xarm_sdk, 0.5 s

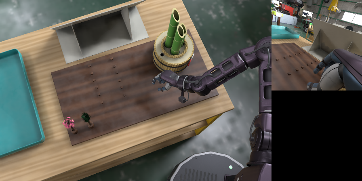R 446 -364 146, 45 20 -87, 78 -56 27, 12, tips 12 22 104, 13 57 105, 6 37 62, -8 34 55, -18 33 50. Base. Camera 457 68 1354, 6 -31 -95, -98 -21 1
arm.set_servo_cartesian([445.5, -363.6, 145.6, 162.6, -24.4, 61.4])
arm.set_gripper_position(127)
arm.move_thumb(12.5, 22.1, 104.1)
arm.move_index(13.1, 56.8, 105.5)
arm.move_middle(5.6, 36.6, 62.5)
arm.move_ring(-8.5, 33.8, 55.2)
arm.move_little(-18.2, 32.7, 49.5)
base.move(0.0, 0.0, 0.0)

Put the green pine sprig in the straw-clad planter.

arm.set_servo_cartesian([513.4, -290.1, 130.2, 153.6, -44.0, 57.1])
arm.set_gripper_position(123)
arm.move_thumb(12.6, 21.9, 104.1)
arm.move_index(13.1, 56.7, 105.4)
arm.move_middle(5.6, 36.7, 61.8)
arm.move_ring(-8.6, 33.6, 55.5)
arm.move_little(-18.0, 32.7, 49.6)
base.move(0.1, 0.1, 0.0)
